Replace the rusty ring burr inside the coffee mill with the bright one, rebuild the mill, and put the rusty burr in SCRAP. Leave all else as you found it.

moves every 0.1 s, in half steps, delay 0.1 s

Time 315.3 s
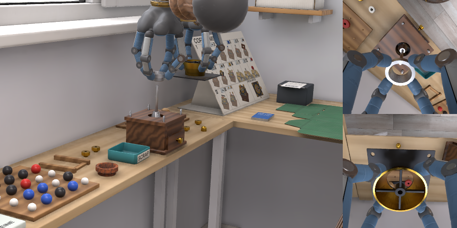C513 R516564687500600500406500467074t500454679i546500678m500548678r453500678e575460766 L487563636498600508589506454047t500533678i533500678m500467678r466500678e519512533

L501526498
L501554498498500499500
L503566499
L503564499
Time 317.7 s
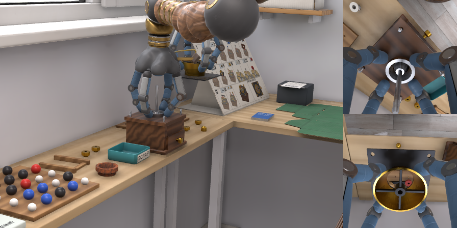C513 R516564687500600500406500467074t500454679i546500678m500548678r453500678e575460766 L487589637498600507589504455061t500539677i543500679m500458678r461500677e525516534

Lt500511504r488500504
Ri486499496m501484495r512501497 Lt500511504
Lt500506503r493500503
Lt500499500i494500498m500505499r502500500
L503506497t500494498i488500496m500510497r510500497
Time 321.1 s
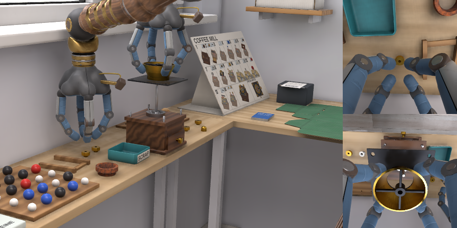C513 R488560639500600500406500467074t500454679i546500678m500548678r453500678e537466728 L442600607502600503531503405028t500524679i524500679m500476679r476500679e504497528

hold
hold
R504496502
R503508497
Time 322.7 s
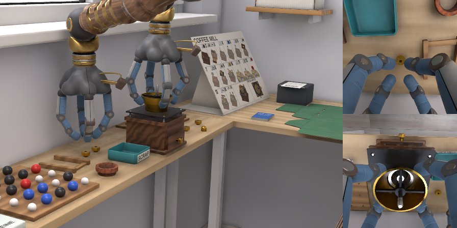C513 R488584637500600500406500466073t500454679i546500678m500547678r453500678e540478721 L442600607502600503531503405028t500524679i524500679m500476679r476500679e504497528

R504506502
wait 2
R504500502t500508498i490500497m500488497r509501497
Rt500503499i497500499m500496499r503500499
Rt500499500i501500500m500501500r499500500
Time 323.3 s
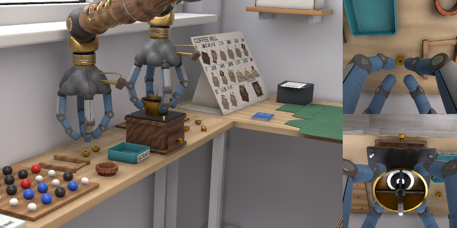C513 R488585637500600500406500466073t500455679i546500678m500548678r453500678e539478720 L442600607502600503531503405028t500524679i524500679m500476679r476500679e504497528

Rt500498500i501500500m500501500r498500500
R502498501t500498500i502500500m500502500r498500500
Rt500497500i502500500m500502500r498500500
Rt500493500i506500500m500506500r494500500
Rt500488500i511500500m500511500r489500500
Rt500489500i511500501
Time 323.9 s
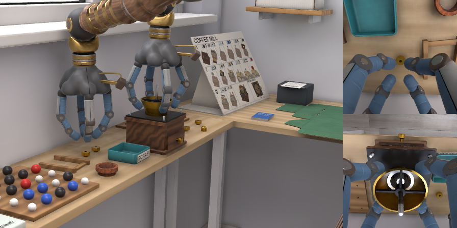C513 R487585637500600500406500467093t500444679i555500679m500557678r444500678e539478720 L442600607502600503531503405028t500524679i524500679m500476679r476500679e504497528

Rr493500501
Ri504500500
Rm500501501
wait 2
R504482502
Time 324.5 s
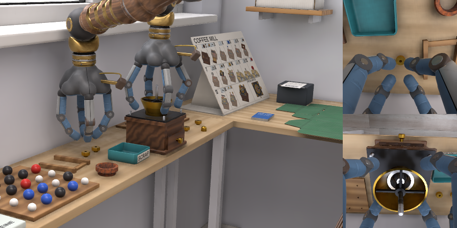C513 R487585637500600500406500467102t500439679i561500679m500561679r439500679e539478720 L442600607502600503531503405028t500524679i524500679m500476679r476500679e504497528

R504466502
R502460501
R505460504t500503500i497500500m500497500r503500500
R516462527t500509500i492500500m500491500r509500500e505476531
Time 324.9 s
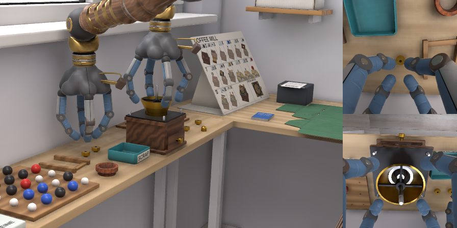C513 R488578637499600500406499466102t500439679i561500679m500561679r439500679e539475723 L442600607502600503531503405028t500524679i524500679m500476679r476500679e504497528

R530466554t500512500i488500500m500487500r512500500
R540484576t500513500i488500500m500487500r513500500
R546506587498502499500t500513500i488500500m500487500r513500500e555496572
R547520588t500513500i488500500m500487500r513500500e559498567
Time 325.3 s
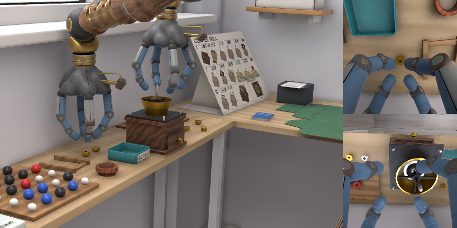C513 R495574653499600499406499467072t500455679i547500679m500547679r453500679e548471738 L442600607502600503531503405028t500524679i524500679m500476679r476500679e504497528

R548524586t500513500i488500500m500487500r513500500e560500561
R547528584500500500500t500513500i488500500m500487500r513500500e560498556
R545532583500502500500t500513500i488500500m500486500r513500500e562498553
R544534582500502500500t500506500i488500500m500492500r508500500e562500546
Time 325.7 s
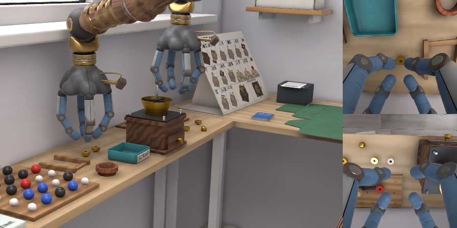C513 R505580672499600499405498468041t500471679i534500679m500532680r468500680e562471752 L442600607502600503531503405028t500524679i524500679m500476679r476500679e504497528

R544534582t500505499i494500499m500493499r507500499e561498544
R544536582i494500499m500496499e559496538
R544540580500500500500t500504499i497500498m500494498r505500498e559498534
R543544577t500501500i498500500m500498500r502500500e556500531
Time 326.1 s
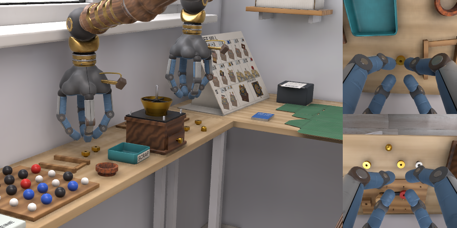C513 R513588688499600498405498468030t500475679i526500678m500525679r474500679e577471761 L442600607502600503531503405028t500524679i524500679m500476679r476500679e504497528

R539546573500502500500t500502499i498500499m500496498r504500498e551502524
R530544558t500499500i499500501m500501500r500500501e540506514
R524538540500502500500e526510505
R513522519m500502501
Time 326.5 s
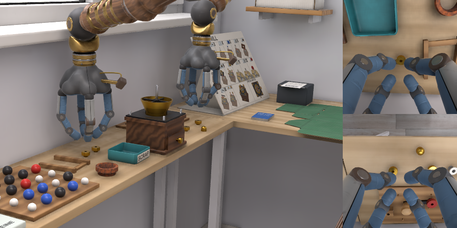C513 R521599703498600497405498469027t500477678i524500679m500523678r476500679e587472765 L442600607502600503531502405028t500524679i524500679m500476679r476500679e504497528

R505504504500500500500t500499501
hold
hold
hold
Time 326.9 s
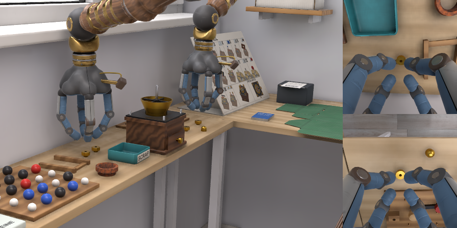C513 R522600704498600497405498469029t500476679i524500679m500524679r476500679e587472765 L442600607502600503531502405028t500524679i524500679m500476679r476500679e504497528

hold
R501498498
R502498496
hold
R501500498
hold
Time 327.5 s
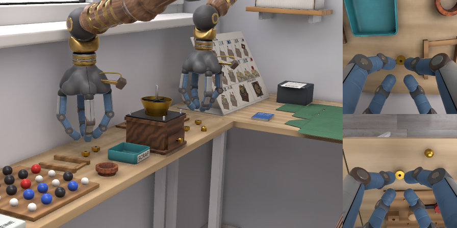C513 R522600704498600497405498469029t500476679i524500679m500524679r476500679e587472765 L442600607502600503531502405028t500524679i524500679m500476679r476500679e504497528

hold
R501520498 L501520498
R498540499 L502540496499498502500
R499540497 L503540499
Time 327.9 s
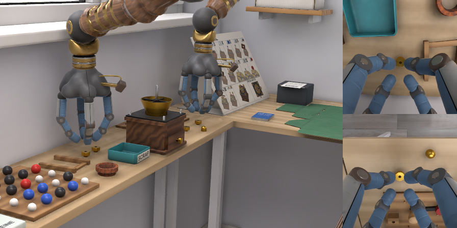C513 R521604704499600497405498469029t500476679i524500679m500524679r476500679e586475763 L442605607502600503531502405028t500524679i524500679m500476679r476500679e505498530

R501530498 L503530499e498504519
R502528501 L503526499
R501526498 L503524499
R501514498 L503514499
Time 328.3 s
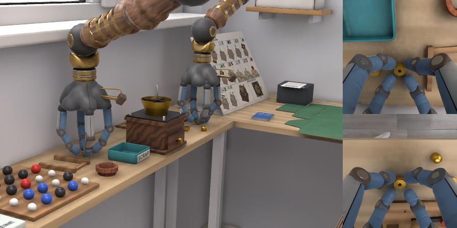C513 R521611704499600497405498469029t500476679i524500679m500524679r476500679e586480761 L442611607502600503532502405028t500524679i524500679m500476679r476500679e505500533

R503502499 L501502498
hold
Rr499500500
Rt500503500i497500500m500498500r503500500 Lt500498500i498500500m500503500r502500500
Rt500505500i495500500m500495500r505500500 Lt500496500i495500500m500505500r504500500
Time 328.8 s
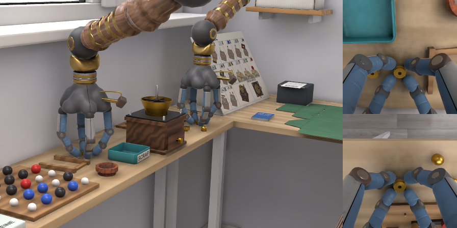C513 R521612704499600497405498469027t500477679i523500679m500524679r477500679e586480761 L442612607501600503532502405026t500523678i523500679m500477679r477500679e505500533

hold
Rt500505500i495500500m500495500r506500500 Lt500496500i495500500m500506500r504500500
Rt500505500i495500500m500495500r505500500 Lt500496501i495500500m500506500r504500501
Rt500501499i499500499m500499499r501500499 Lt500501500i500500499m500501499r505500500
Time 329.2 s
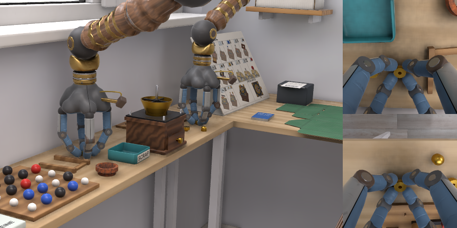C513 R521611704498600498405498469019t500482680i519500680m500520680r481500680e586480761 L442611607501600503532502405019t500519680i519501680m500481680r481500680e505500533

Rt500506496i491500494m500490494r509500494 Lt500497498i494499496m500506496r505500497
Rt500512493i482500489m500481489r518500489 Lt500491494i485499491m500515490r513500491
Rt500516491i477500486m500476486r524500486 Lt500485491i477499486m500523486r520500486
Ri478501487 Lt500485491i477499486m500523486r521500486
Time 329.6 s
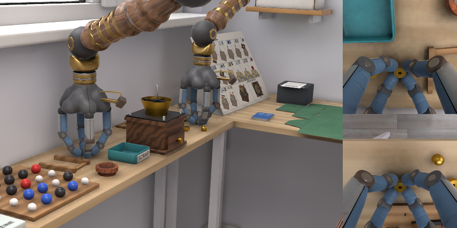C513 R521612704499600497405498469017t500482678i518499678m500518678r483501678e586480761 L442612607501600503532502405016t500518678i518501678m500483678r482500678e505500533

Rm500478487r522499487 Li478499487r521500488
Rt500515491 Lr520501488
Rm499478487 Lm501522487
hold
